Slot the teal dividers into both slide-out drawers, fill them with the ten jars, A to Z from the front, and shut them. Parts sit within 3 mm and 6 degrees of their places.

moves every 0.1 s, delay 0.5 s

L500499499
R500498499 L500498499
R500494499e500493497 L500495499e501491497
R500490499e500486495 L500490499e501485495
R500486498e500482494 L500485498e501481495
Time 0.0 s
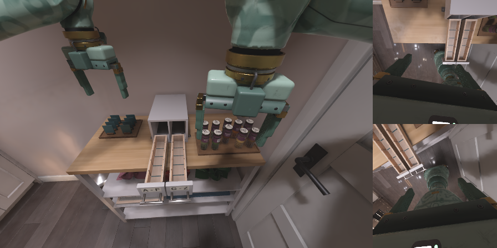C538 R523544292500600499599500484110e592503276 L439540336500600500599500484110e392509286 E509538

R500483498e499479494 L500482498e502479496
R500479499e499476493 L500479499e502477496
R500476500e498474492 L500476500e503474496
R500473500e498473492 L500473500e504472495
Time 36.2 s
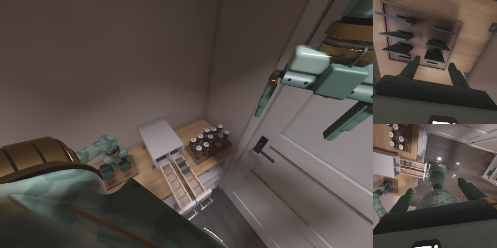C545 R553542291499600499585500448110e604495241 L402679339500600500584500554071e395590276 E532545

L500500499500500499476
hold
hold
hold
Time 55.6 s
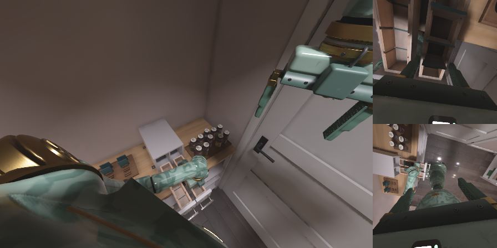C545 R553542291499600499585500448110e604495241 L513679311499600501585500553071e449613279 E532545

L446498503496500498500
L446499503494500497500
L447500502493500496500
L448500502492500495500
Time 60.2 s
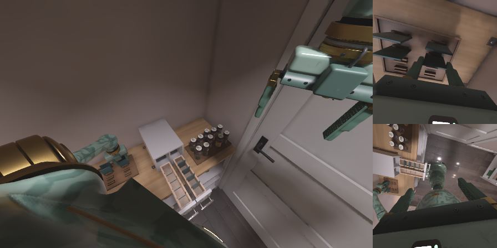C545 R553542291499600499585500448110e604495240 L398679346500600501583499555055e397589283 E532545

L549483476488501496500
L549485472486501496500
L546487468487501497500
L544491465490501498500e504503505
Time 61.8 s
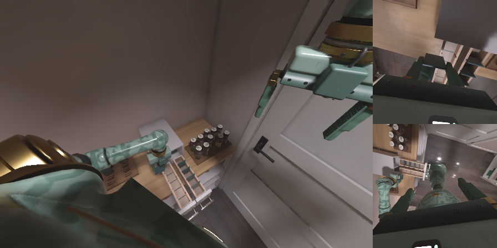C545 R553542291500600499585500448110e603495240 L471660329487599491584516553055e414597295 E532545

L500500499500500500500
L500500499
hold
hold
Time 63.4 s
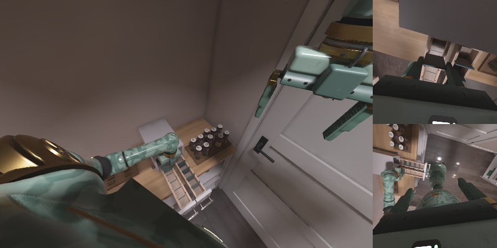C545 R553542291499600499585500448110e604495241 L475667331486599493582515555055e423601295 E532545

L498502499504500495500
L498503499503500496500
L499504499
L499505499501500499500
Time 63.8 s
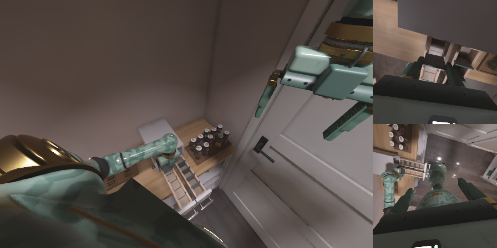C545 R553542291499600499585500448110e604495241 L474669331493600497583507555055e420601293 E532545

L499506500
L500505500
L500504500
L500504499
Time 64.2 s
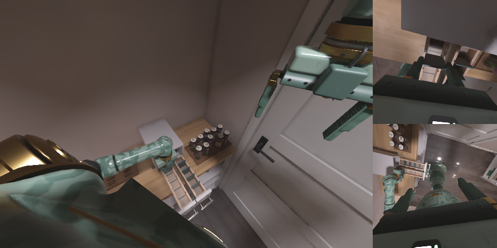C545 R553542291499600499585500448110e604495241 L474670330498600501583501555055e416600290 E532545

L500505499
L500505500
L500505500
L500505500
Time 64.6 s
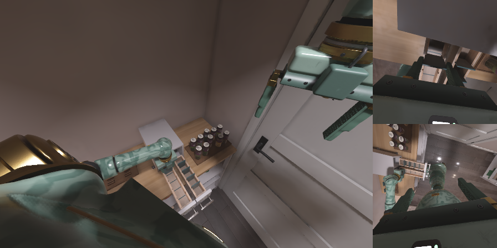C545 R553542291499600499585500448110e604495241 L473672330499600501583500555055e416601289 E532545

L500504500
L500504500
L500505499
L500505499
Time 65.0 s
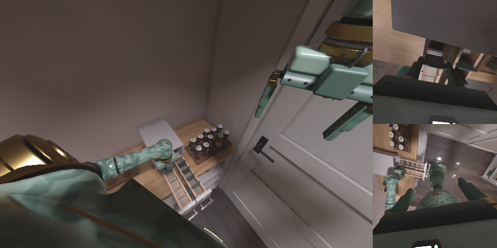C545 R553542291499600499585500448110e604495241 L473675330499600501583501555055e417601289 E532545

L499505500
L500504500500500500516
L500502500
hold
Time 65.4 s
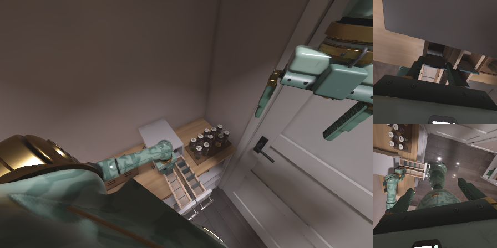C545 R553542291499600499585500448110e604495241 L473677330499600501583501555055e418602289 E532545

hold
hold
hold
L500482499
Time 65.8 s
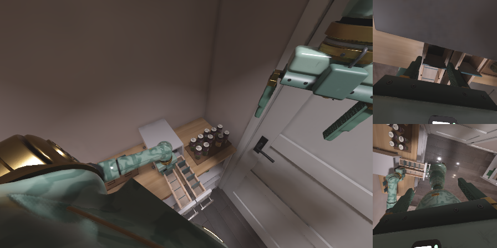C545 R553542291499600499585500448110e604495241 L473679330499600501583501555071e418602288 E532545

L499464499
L494455500
L486453501499500500500
L473459500497500499500
L461469500495500497500
L453482499491500495500e461464497
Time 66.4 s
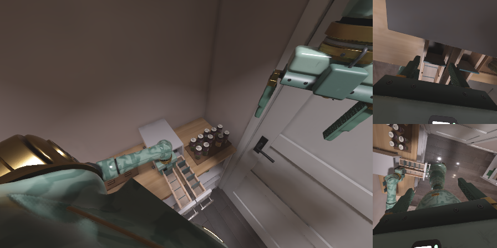C545 R553542291499600499585500448110e604495240 L473671330499600501583500555071e415600289 E532545

L449492498487500493500e465465494
L448497498485500491500e471469493
L449498498485501491500e478474493
L448498499489501493500e484479493
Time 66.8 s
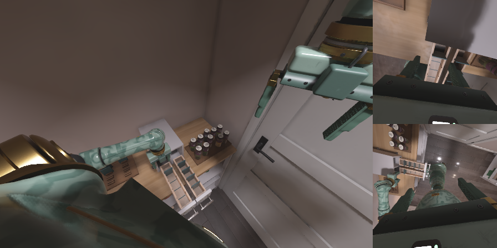C545 R553542291499600499585500448110e604495240 L459653330502600496583500555071e401589292 E532545

L447498501493500496500e487483491
L447500501499500500500e489489487
L445501502504501503500e489491481
L445501503509501507500e489495474
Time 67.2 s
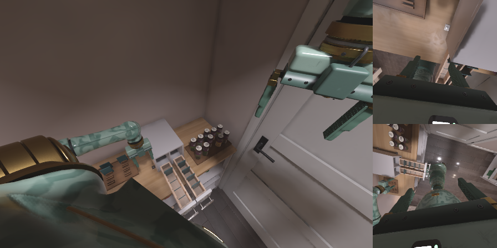C545 R553542291499600499585500448110e604495240 L440651329514596477584501555071e389575288 E532545

L444501505513500510500e491500468
L443500505515500510500
L444502505514501510500
L447511504510500508500
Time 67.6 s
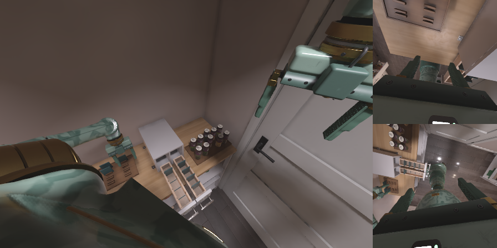C545 R553542291499600499585500448110e604495240 L416651330517595475584500555071e383570282 E532545

L453521503506500505500
L468535501
L483545500
L494540500
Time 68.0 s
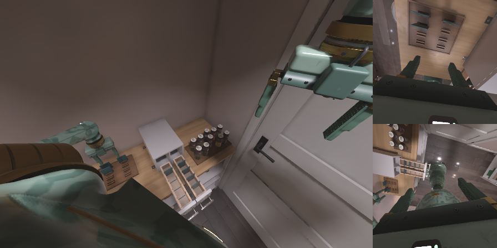C545 R553542291499600499585500448110e604495241 L392651332504600494584500554071e380570268 E532545

L500528500
L502515500
hold
L501500500
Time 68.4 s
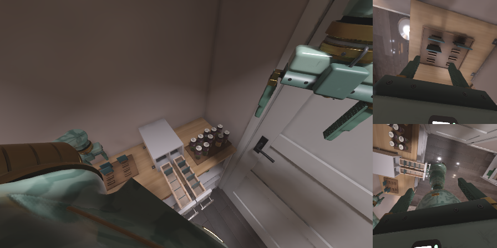C545 R553542291499600499585500448110e604495240 L376668333501600499584500555071e384578269 E532545

hold
L501501500
L501509500
L501518500
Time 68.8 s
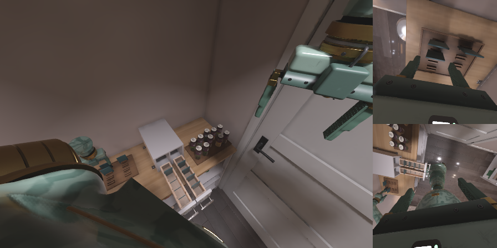C545 R553542291499600499585500448110e604495240 L376673333500600499584500554071e388582271 E532545

L501519500
L501517499
L500511500
L500506500
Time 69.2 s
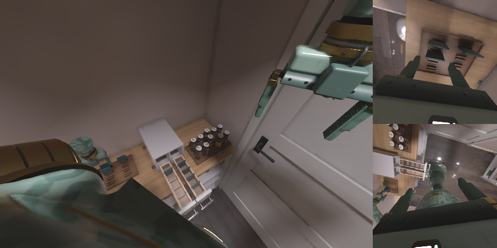C545 R553542291499600499585500448110e604495241 L377675333500600499584500554071e389583272 E532545

hold
L500501499
L500500500500499500476
L500500500
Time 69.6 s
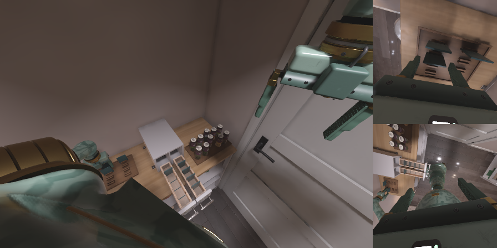C545 R553542291500600499585500448110e604495240 L377682333500600499584500554071e393588274 E532545

hold
hold
hold
hold
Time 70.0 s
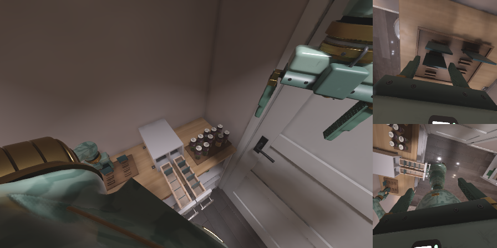C545 R553542291499600499585500448110e604495241 L377683333500600499583500555055e393588275 E532545

L500486500
L503473500
L514465500
L527464500499500499500e486483488
L540473500496500498500
L550483500492501497500
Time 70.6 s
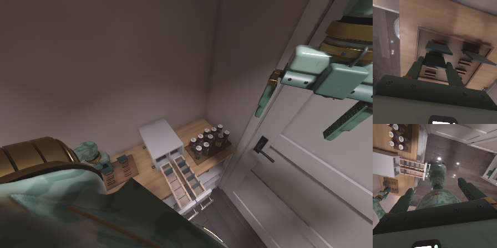C545 R553542291499600499585500448110e604495240 L377681333500600499583500555055e392587273 E532545

L555488499489501495500
L555488498486500494500
L555488496485500494500
L555488494486501494500
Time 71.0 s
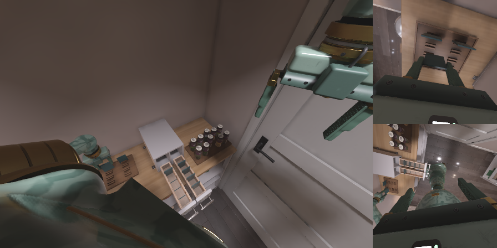C545 R553542291500600499585500448110e604495241 L390666333501600496584502555055e386580270 E532545

L554489489488501495500e511505521
L551490483491501497500e510507512
L546493474496501500500e505505503
L542497468501501503500e502505496
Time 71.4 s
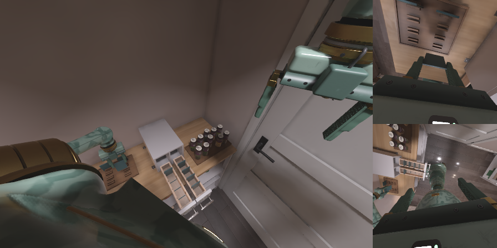C545 R553542291500600499585500448110e604495240 L414661332508597476584506553055e388579280 E532545

L543499470505501506500e506510496
L546500477508501508500e514517501
L549500489510501509500e524524507
L551500499512500509500e534529511
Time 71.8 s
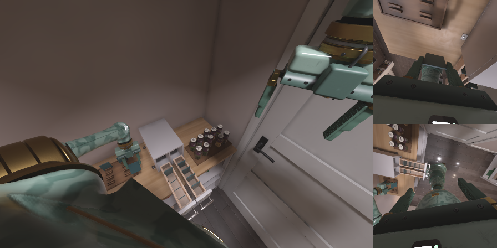C545 R553542291500600499585500448110e604495240 L435658323508594467585510551055e391581286 E532545

L552500506511500508500e542530513
L551501509509500506500e547528513
L546505508506500504500
L539510506504500502500
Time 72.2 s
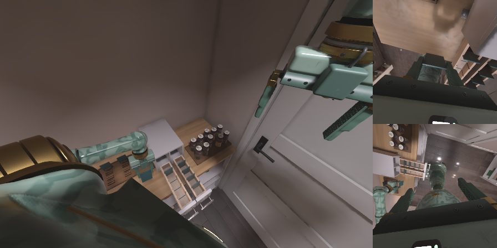C545 R553542291500600499585500448110e604495241 L456658316495598480585515551055e397588287 E532545

L524514504
L510515501
L502510499
L499503499
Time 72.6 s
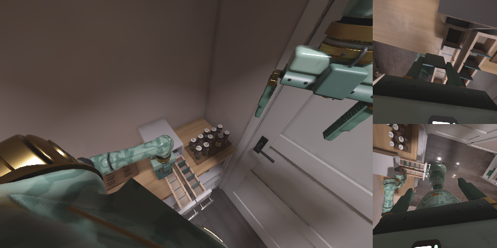C545 R553542291500600499585500448110e603495241 L475659319487599491583516553055e417600292 E532545

hold
hold
hold
L499501500500499499500
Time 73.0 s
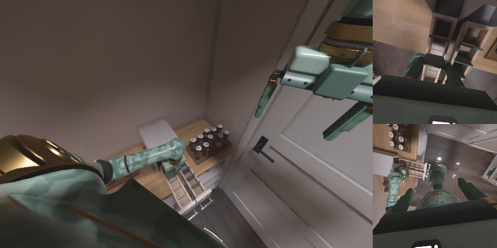C545 R553542291500600499585500448110e604495240 L482665320486599493583516553055e425604292 E532545

L499502500
L499503500
L500503500
L500503500
